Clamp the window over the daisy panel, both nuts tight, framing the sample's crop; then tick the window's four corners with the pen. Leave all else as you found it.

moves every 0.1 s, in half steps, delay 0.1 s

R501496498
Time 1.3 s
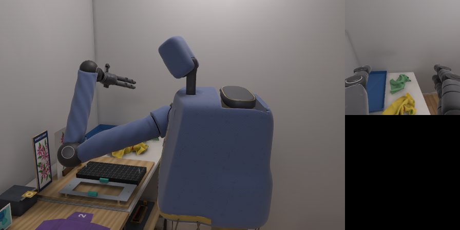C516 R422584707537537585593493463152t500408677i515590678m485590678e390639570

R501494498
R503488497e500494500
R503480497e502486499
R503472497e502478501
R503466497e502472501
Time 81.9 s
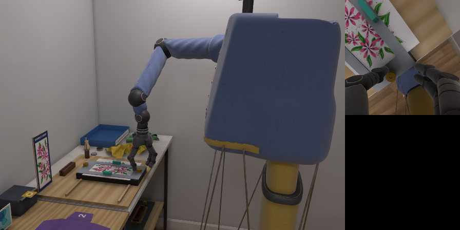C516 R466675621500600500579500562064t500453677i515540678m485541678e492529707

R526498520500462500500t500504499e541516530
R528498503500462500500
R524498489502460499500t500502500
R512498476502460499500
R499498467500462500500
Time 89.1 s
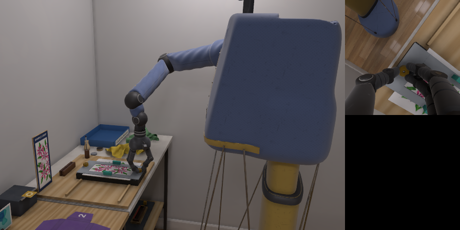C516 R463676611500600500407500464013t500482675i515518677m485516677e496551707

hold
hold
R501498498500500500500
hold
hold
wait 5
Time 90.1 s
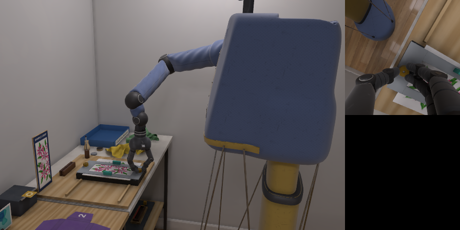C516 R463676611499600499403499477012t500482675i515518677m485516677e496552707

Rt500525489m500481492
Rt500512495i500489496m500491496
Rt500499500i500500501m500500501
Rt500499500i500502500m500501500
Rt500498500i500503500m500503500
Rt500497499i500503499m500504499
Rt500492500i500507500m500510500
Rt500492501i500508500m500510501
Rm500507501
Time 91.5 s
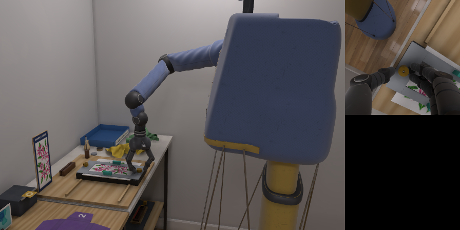C516 R463676611500600499405499469035t500471676i515529679m485528678e496552707

R498496499502418499500e494482502
R498496499500408500500
R499496498500406500500e496482499
R499498498502404501500
R499498496502404501500e491482496
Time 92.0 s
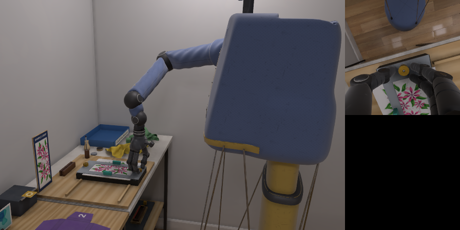C516 R462675612500600500457500410035t500471676i515529678m485529678e494547706

R499496496500404500500
R499496496500404500500e493478498
R499498496502406499500
R499496496502406499500
R501498496500404500500e492482494
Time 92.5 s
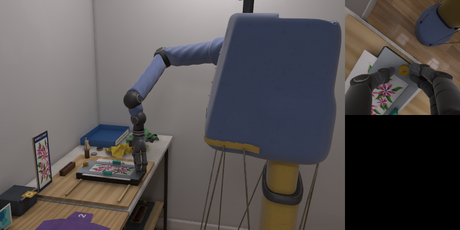C516 R461675612500600500546500411035t500471676i515529678m485529678e490542704

R501498496500404500500
R501498496500406500500
R503498495502406501500e490482494
R503498495502404501500
R500496494500404500500e490476492
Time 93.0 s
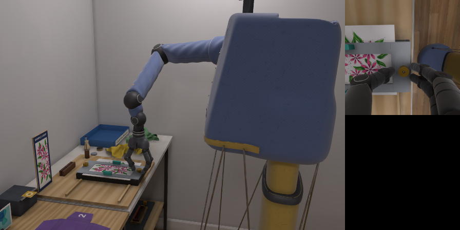C516 R462676611500600501598500482035t500471676i515529678m485529678e487537702

R503496495500406500500
R503496495500420500500
R503498497502438499500
R501498498500462500500e496490495
R501498496500486500500
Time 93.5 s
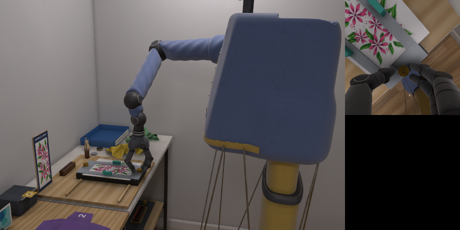C516 R462675611500600501585499553035t500471676i515529678m485529678e484532699

hold
hold
Rt500502500i500496499m500498500
Rt500504500i500494499m500495500
Rt500504500
Rt500504500i500496500m500495500
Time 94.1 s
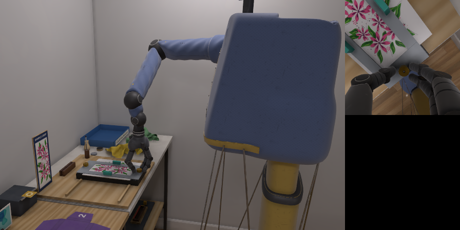C516 R462675610500600501583499555029t500473676i515525678m485526678e483531699

Rt500504500i500496500m500495500
Rt500504500i500496500m500495500
Rt500504500i500501500m500495500
Rt500504500i500501500m500499500
Rt500502499i500497499m500498499
Rt500513495i500488497m500489496
Rt500518492i500484495m500484494
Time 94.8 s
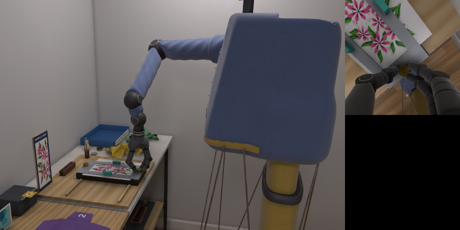C516 R462675610500600501583499555019t500479676i515522678m485520678e483531699

R501496498500504500500t500518492m500484494
R501496498500512500500t500519491i500484494m500484494
R500496500500528500500t500520491
R500496500500544500500i500483494
R500496500501560502500t500523489i500481493m500483493
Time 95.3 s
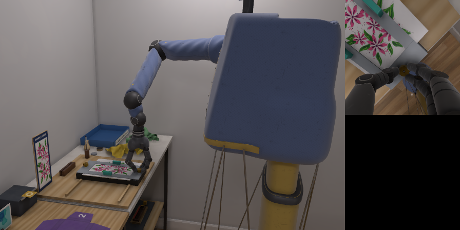C516 R462676610501600500591499542015t500481676i515520678m485517677e483532699

R501496502501572502500t500524488i500480492m500482492e514514513
R501496502500576500500t500526487i500479491m500481492
R501496502500578500500t500527486i500479491m500480491
R500496500500578500500t500527487i500481492m500478491
R502496499500576500500m500476490e514512513
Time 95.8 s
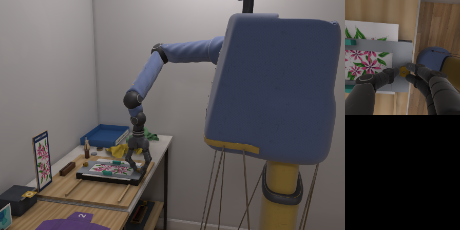C516 R461676611501600500597500474012t500482675i515516677m485518677e486536702

R500496500500576500500
R502496499500578500500
R502496499500580500500
R500498500500578500500e513512511
R499498498500560500500
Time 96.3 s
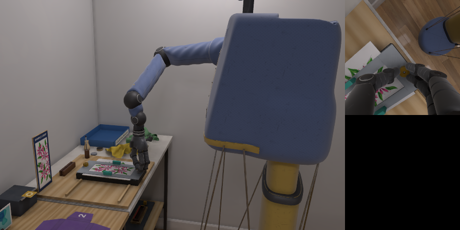C516 R462675612501600500555499416012t500483675i515516677m485519678e490541704

R499496496501540502500t500525488i500482492m500473488
R501498498500496500500
hold
hold
hold
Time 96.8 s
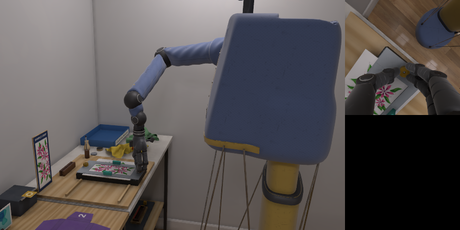C516 R462676612501600500543499410012t500483675i515516677m485519678e491542705

hold
R499496498t500521490i500485494m500477491
Rt500509497i500493498m500490497
R501494498t500499500i500501500m500501500
R499490498t500498500i500502500m500502500
R494470500t500497499i500503499m500502499
R484450500t500497499i500503499m500503499
R462456504500492500500t500490501i500510500m500508500e494460500
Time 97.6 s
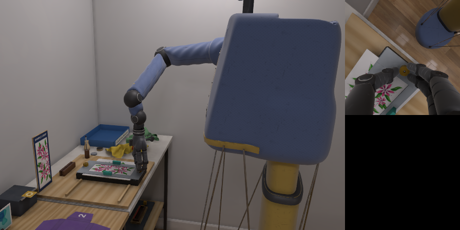C516 R461673612501600500542499409018t500481675i515520678m485522678e491540705

R440472508500478500500t500490502
R422486511500454500500t500492502
R420496509502432499500t500496501i500503501
R426498510502420501500t500498500e473476476
R434496510501416502500i500501500e478472481
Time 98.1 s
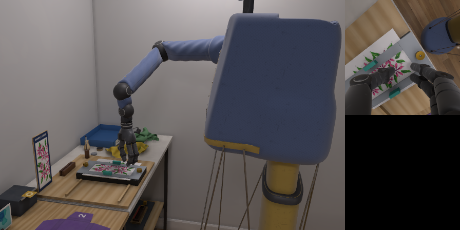C516 R444667615501600500570499428037t500470677i515529678m485530678e486532702

R444494507501414502500t500499500e481472482
R448496506501414502500
R448498506501414502500
R446498506501412502500e477476475
R446496508501410502500e476470473
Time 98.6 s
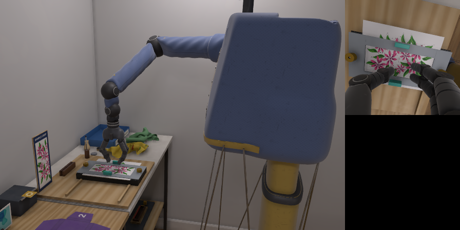C516 R428667618501600500600499502039t500468676i515530678m485530678e479525695

R446496506501410502500e476470471
R444496507501412502500e472470464
R440496508501412502500
R432496508501412502500
R426498510501416502500
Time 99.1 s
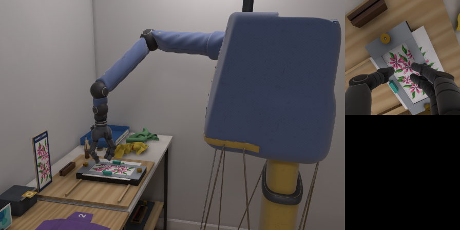C516 R411667621501600500564500577039t500468676i515530678m485530678e471516686

R423498513501434502500e472506460
R425496512501456502500e479526470
R444506509501476502500e483528476
R470518504e487526481
R489516499e493524489
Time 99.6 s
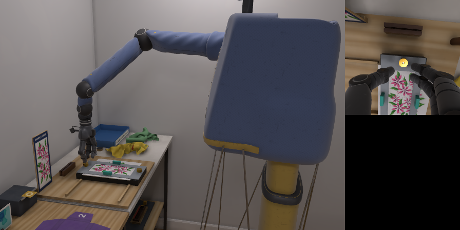C516 R392667624501600500517500599039t500468676i515530678m485530678e465516676

hold
R501496498
hold
hold
hold
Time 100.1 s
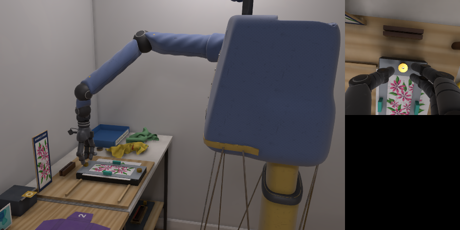C516 R390670625500600500515500599039t500468676i515530678m485530678e464519675

R501498498
hold
R501498498
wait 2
R501508496t500502500i500498500m500497500
R498518494t500503499m500497499
R499522496t500513496i500491498m500490497
